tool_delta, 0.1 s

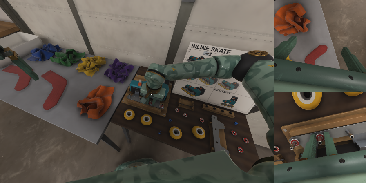R 74 468 281, 1 100 1, -94 0 34, 21. L -366 207 183, 0 100 0, -81 0 -59, 110. Base. Camera 1316, 0 80 61, 100 0 0

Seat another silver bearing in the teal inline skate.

R500500501500500500514 L500500500 B500500500
